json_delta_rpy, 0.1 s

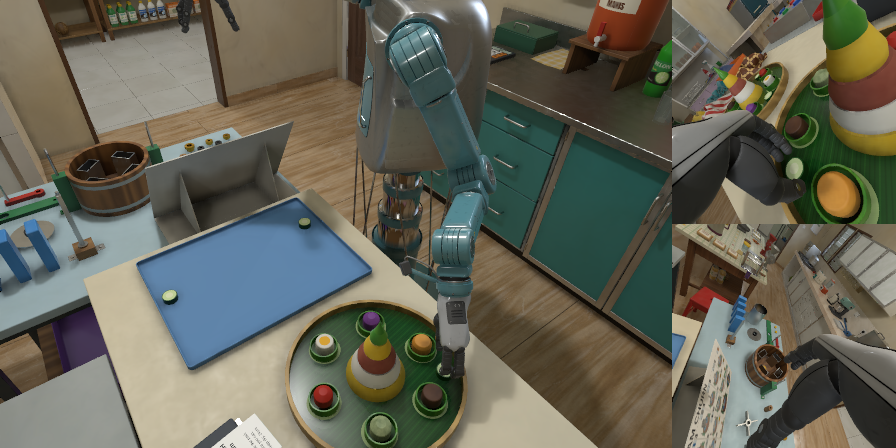R 504 35 479, 0 0 -100, 100 0 0, 96, tips 15 -12 123, 21 106 124, 4 106 125. L 21 660 50, 0 0 -100, 3 -100 0, 37, tips 15 -20 124, 22 -72 125, 4 -72 125. Base. Camera 240 1146 813, -2 -76 -65, -100 3 0

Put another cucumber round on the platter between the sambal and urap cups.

{"left": {"position": {"x": 5.7, "y": -12.2, "z": 3.8}, "rotation": {"roll": 0.1, "pitch": 0.0, "yaw": -3.9}, "grip": 0.42, "thumb": {"thumb_x": -0.5, "thumb_y": 1.5, "thumb_z": 0.0}, "index": {"index_x": 0.0, "index_y": -0.9, "index_z": 0.0}, "middle": {"middle_x": 0.0, "middle_y": -1.0, "middle_z": 0.0}}}
